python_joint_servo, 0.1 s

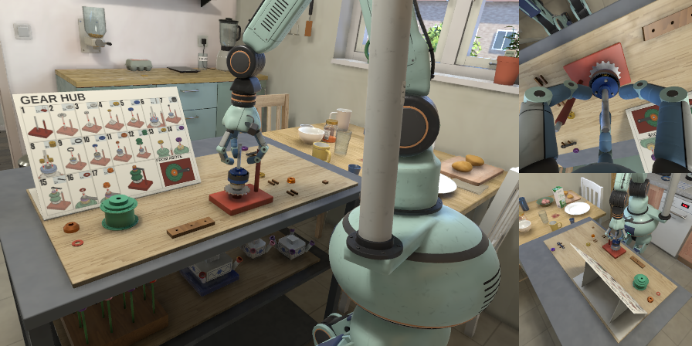R joints -20 9 129 -5 33 -9, 325 123 134, 1 0 -100, 84 55 2, 41, tips 0 -29 132, 26 14 133, -24 13 133. Torso joints 263. Base. Camera -295 715 466, 62 -68 -39, -71 -70 8
arm.servo_j([-0.349, 0.164, 2.257, -0.095, 0.568, -0.156])
arm.gripper.move(0.041)
arm.move_thumb(0.000, -0.029, 0.132)
arm.move_index(0.026, 0.014, 0.133)
arm.move_middle(-0.024, 0.013, 0.133)
torso.move(0.263)
base.move(0.000, 0.000, 0.000)

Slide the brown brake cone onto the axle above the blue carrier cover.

arm.servo_j([-0.358, 0.078, 2.220, -0.082, 0.692, -0.164])
arm.gripper.move(0.042)
arm.move_thumb(0.000, -0.030, 0.132)
arm.move_index(0.026, 0.015, 0.133)
arm.move_middle(-0.025, 0.014, 0.133)
